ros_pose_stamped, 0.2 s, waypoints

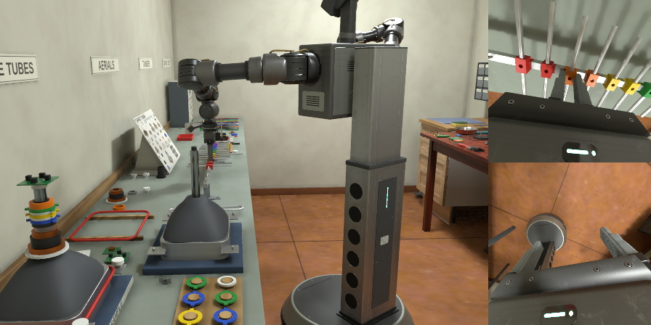R 397 -358 313, 0 -1 -100, 11 -99 1, 110. L 480 377 98, -1 0 -100, 83 -55 -1, 17. Base. Camera -1158 1313 516, 80 -55 -23, -57 -82 -2
right_pose: {position: {x: 0.3974, y: -0.3577, z: 0.3125}, orientation: {x: 0.998, y: 0.057, z: 0.001, w: 0.003}}
right_gripper: {position: 0.1100}
left_pose: {position: {x: 0.4803, y: 0.3767, z: 0.0985}, orientation: {x: -0.881, y: -0.473, z: 0.001, w: 0.003}}
left_gripper: {position: 0.0167}
base: {forward: 0.0000, left: 0.0000, turn_left: 0.000}

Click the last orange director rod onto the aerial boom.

right_pose: {position: {x: 0.3974, y: -0.3578, z: 0.3125}, orientation: {x: 0.998, y: 0.057, z: 0.001, w: 0.003}}
left_pose: {position: {x: 0.4804, y: 0.3768, z: 0.0893}, orientation: {x: -0.881, y: -0.473, z: 0.001, w: 0.002}}
left_gripper: {position: 0.0000}
base: {forward: -0.0001, left: 0.0000, turn_left: 0.000}
